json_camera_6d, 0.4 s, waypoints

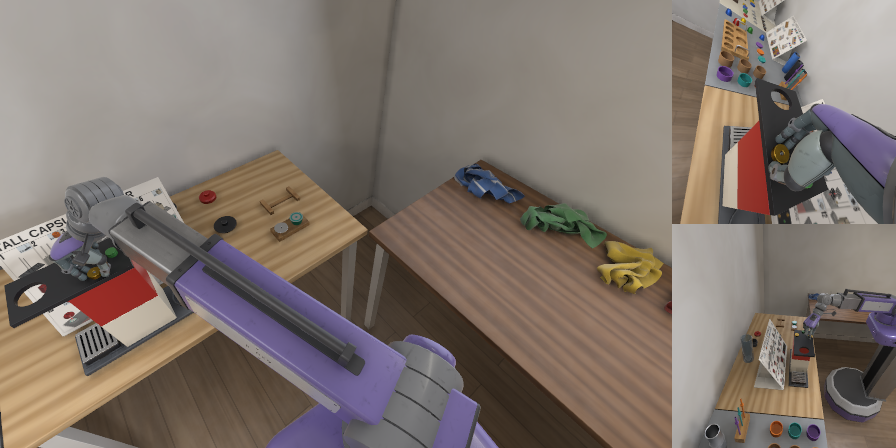R -522 104 693, 0 65 76, -100 2 -2, 28, tips 15 26 122, 24 69 123, 6 69 123, -9 31 76, -17 31 65. Base. Camera 894, 0 -66 -75
{"arm": {"position": [-0.522, 0.104, 0.693], "rotation": [0.028, 0.757, -0.653, -1.000, 0.023, -0.016], "gripper": 0.028, "thumb": [0.015, 0.026, 0.122], "index": [0.024, 0.069, 0.123], "middle": [0.006, 0.069, 0.123], "ring": [-0.009, 0.031, 0.076], "little": [-0.017, 0.031, 0.065]}, "base": [0.000, 0.000, 0.000]}

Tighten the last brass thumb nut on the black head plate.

{"arm": {"position": [-0.522, 0.103, 0.694], "rotation": [0.297, 0.716, -0.632, -0.955, 0.219, -0.201], "gripper": 0.028, "thumb": [0.015, 0.026, 0.122], "index": [0.024, 0.069, 0.123], "middle": [0.006, 0.070, 0.123], "ring": [-0.009, 0.031, 0.078], "little": [-0.018, 0.032, 0.071]}, "base": [0.000, 0.000, 0.000]}
